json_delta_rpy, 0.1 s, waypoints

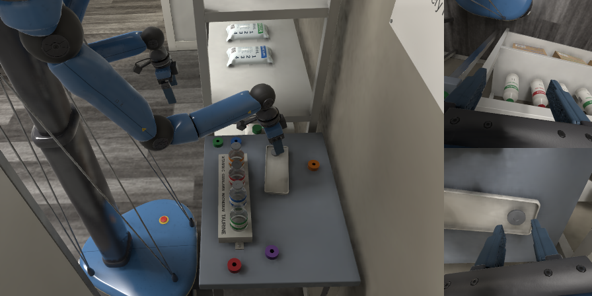R 571 -34 49, 25 4 -97, -18 98 0, 41. L 222 229 93, 15 0 -99, 0 100 0, 94. Base. Camera 390 -888 962, 0 68 -73, 100 -5 -4

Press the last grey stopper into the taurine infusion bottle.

{"right": {"position": {"x": -0.7, "y": -1.2, "z": -16.5}, "rotation": {"roll": -0.1, "pitch": 0.2, "yaw": 0.3}}, "left": {"position": {"x": 0.2, "y": 0.2, "z": -0.1}}, "base": {"forward": -0.5, "left": 0.3, "turn_left": 0.0}}
